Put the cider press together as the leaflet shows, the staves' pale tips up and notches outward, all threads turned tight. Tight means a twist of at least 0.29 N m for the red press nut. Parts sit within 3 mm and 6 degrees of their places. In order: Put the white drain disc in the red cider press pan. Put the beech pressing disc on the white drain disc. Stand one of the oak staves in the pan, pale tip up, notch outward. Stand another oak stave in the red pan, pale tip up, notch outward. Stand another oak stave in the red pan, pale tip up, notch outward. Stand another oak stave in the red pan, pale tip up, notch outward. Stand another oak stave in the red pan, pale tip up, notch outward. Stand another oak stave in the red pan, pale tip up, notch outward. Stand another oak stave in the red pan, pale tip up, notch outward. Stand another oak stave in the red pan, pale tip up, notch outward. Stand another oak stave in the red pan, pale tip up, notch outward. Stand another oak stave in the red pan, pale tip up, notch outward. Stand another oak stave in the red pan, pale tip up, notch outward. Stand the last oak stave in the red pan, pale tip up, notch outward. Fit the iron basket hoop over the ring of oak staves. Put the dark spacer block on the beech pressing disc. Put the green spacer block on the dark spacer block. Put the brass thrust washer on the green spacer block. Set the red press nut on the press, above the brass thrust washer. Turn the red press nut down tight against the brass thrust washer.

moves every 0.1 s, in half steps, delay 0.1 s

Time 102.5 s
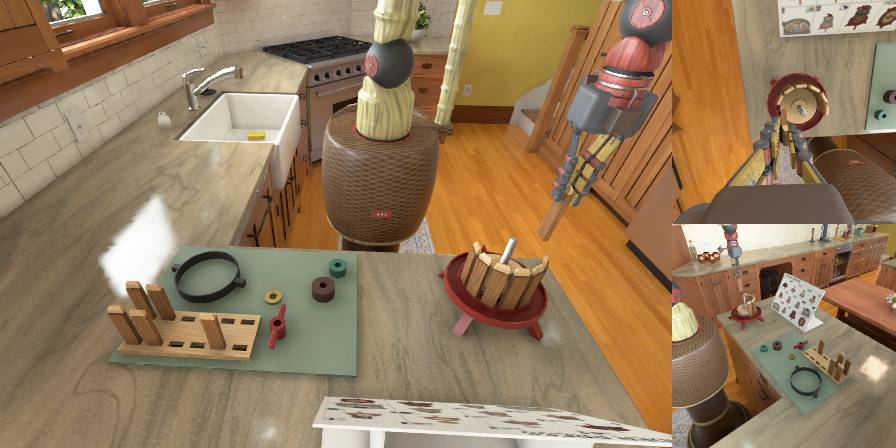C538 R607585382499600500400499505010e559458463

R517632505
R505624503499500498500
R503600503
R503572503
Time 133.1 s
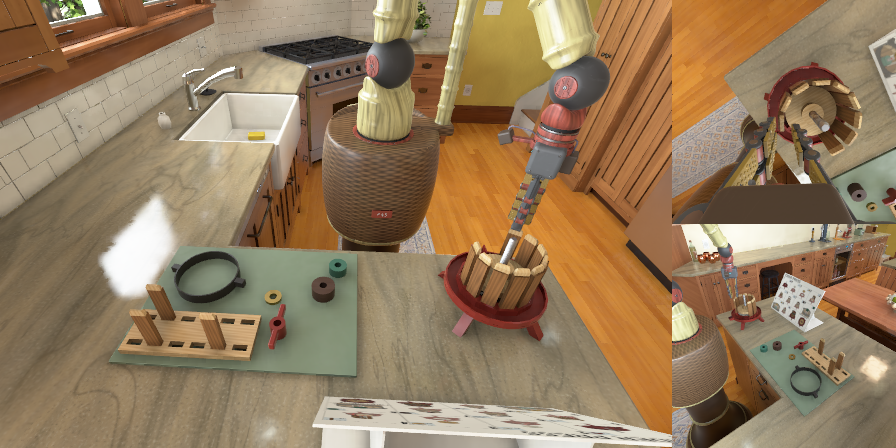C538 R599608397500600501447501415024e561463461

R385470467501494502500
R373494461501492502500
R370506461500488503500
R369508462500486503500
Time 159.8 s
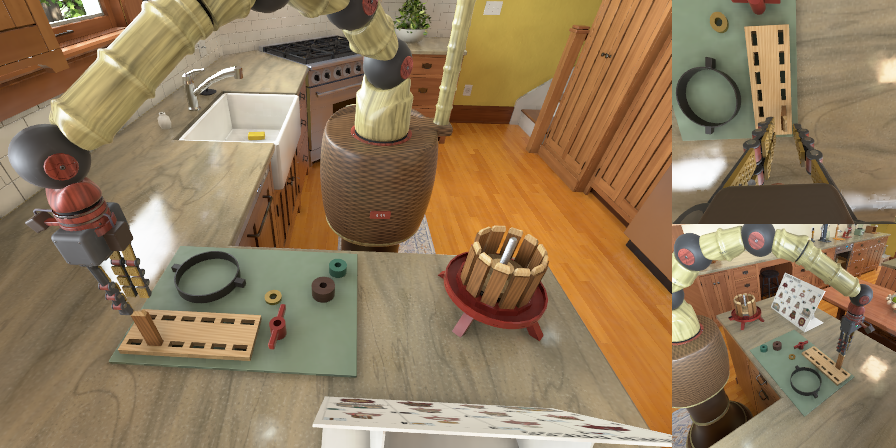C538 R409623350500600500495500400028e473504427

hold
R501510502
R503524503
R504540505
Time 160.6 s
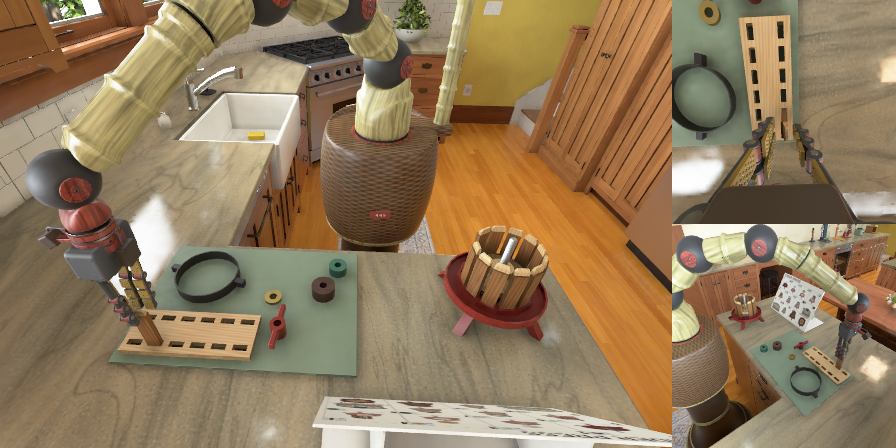C538 R409632350500600501495501400028e471509425

R504510505
hold
hold
hold
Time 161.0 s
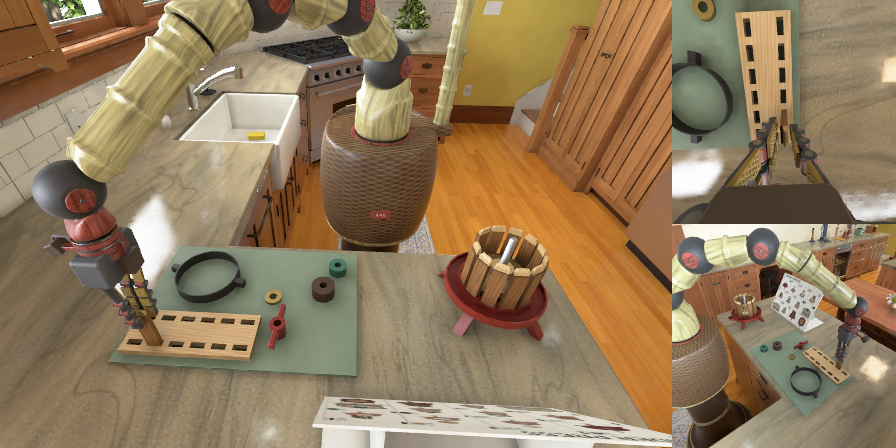C538 R409635350500600501495501400014e471511425

hold
hold
hold
R503486503
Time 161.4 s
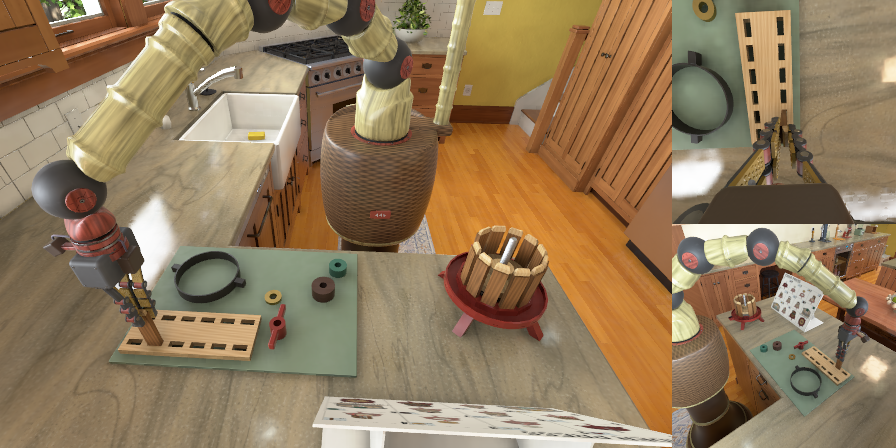C538 R409635350500600501495501400010e471511425

R503468503
R503440503
R504420505
R507402505
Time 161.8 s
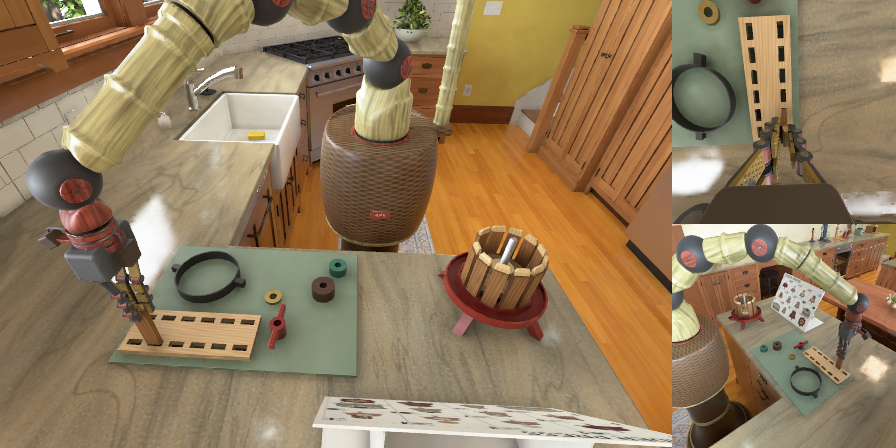C538 R410630350500600500495500400010e472507426

R515398506
R544412513499498498500
R580436522500494500500
R612460530502490499500
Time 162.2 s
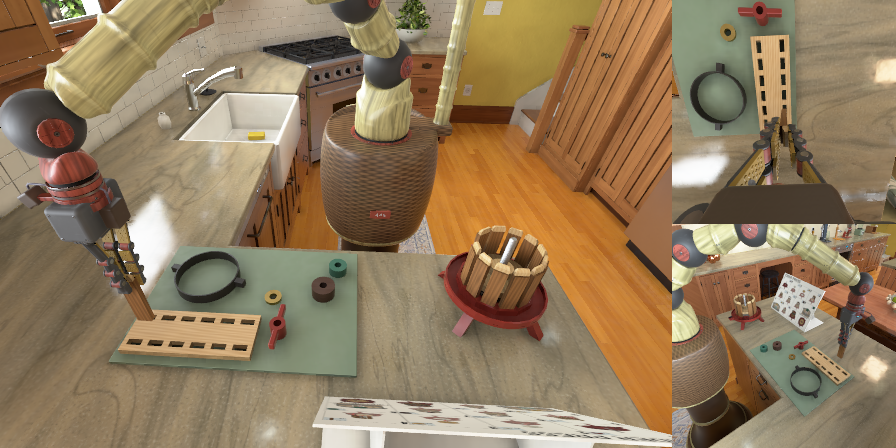C538 R413610351500600500496499400010e477495431

R626472534502484499500
R629480534502480499500
R629484534502476499500
R627484533502474499500
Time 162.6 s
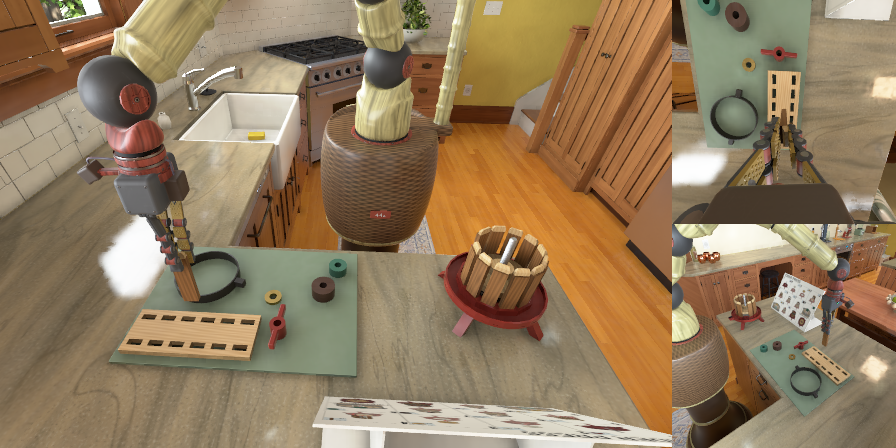C538 R437604357499600499506500400010e492479438

R629482534500472497500
R629482534502472496500
R630482533502472499500
R632484535502470499500
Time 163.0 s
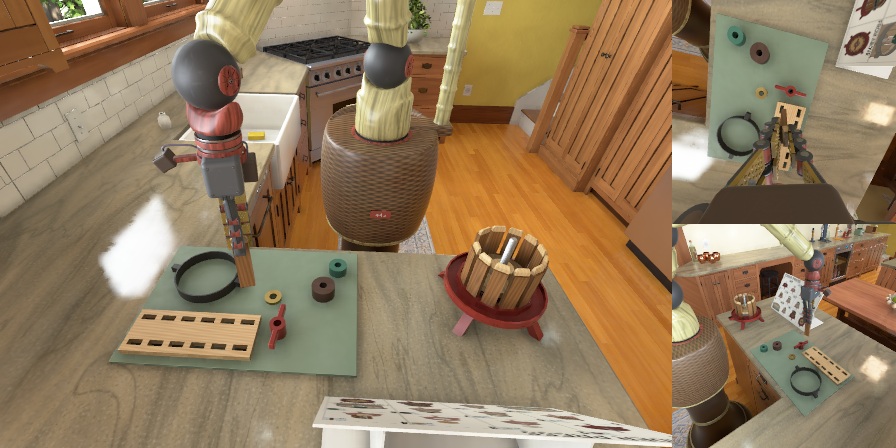C538 R462600364499600499524500403010e506469446

R632482535500470497500
R630482536502472496500
R630482533502472499500
R630482533502472499500
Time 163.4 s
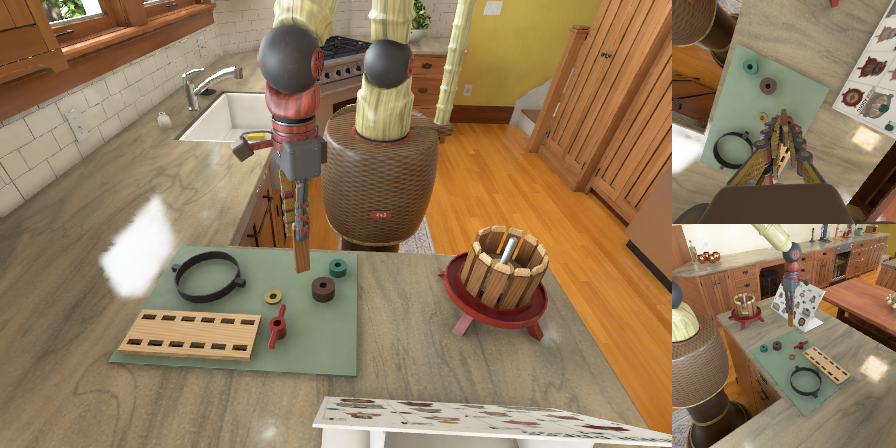C538 R488597371499600500543500410010e520462455

R630482533502472499500
R632482535500472497500
R632484535500472497500
R632484535502472496500
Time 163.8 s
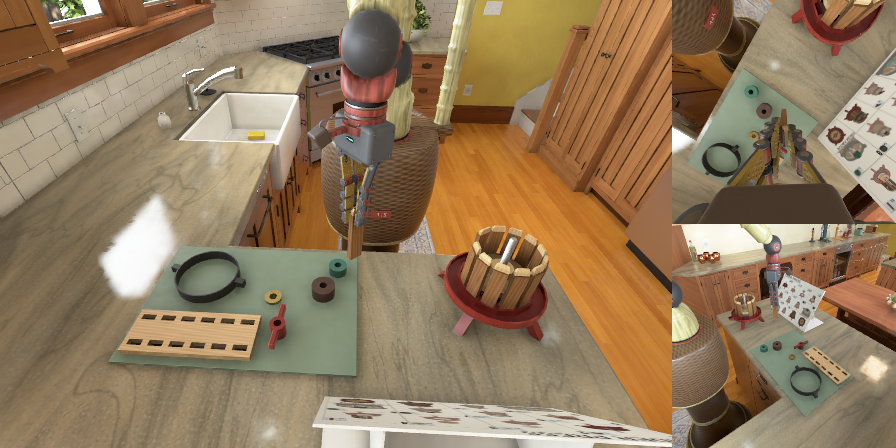C538 R514593377498600500560501420010e530457464

R632482535503472497500
R633482533502472499500
R633482533500472497500
R633484533502476496500
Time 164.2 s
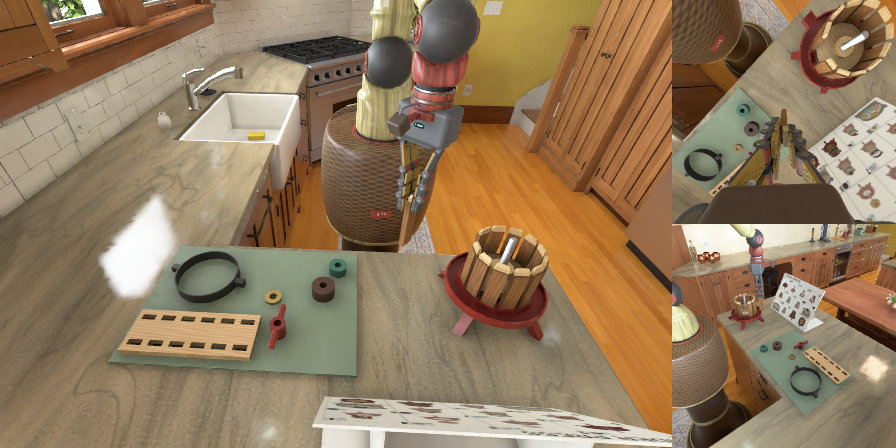C538 R540589384498600500575501433010e538454472

R632484535502480496500
R626498534502486499500
R615514530500492497500
R585548521500496497500
